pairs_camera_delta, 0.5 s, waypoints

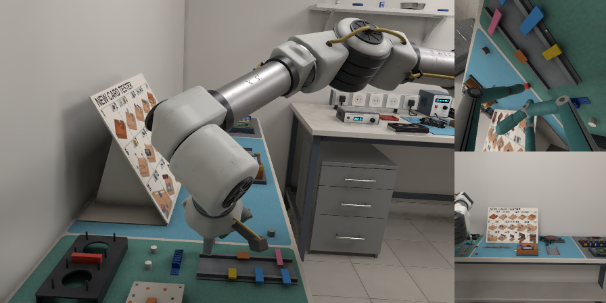R -28 156 680, -5 46 88, -94 27 -20, 38, tips 0 -18 200, -36 -21 140, -15 9 200. Base. Camera 398, 6 -95 -31

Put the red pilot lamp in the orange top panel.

position x=-3 y=+20 z=+41 grip=-1 thumb thumb_x=+0 thumb_y=+0 thumb_z=+0 index index_x=+0 index_y=+0 index_z=+1 middle middle_x=-1 middle_y=+0 middle_z=+0 | base forward=+0 left=+0 turn_left=+0.0
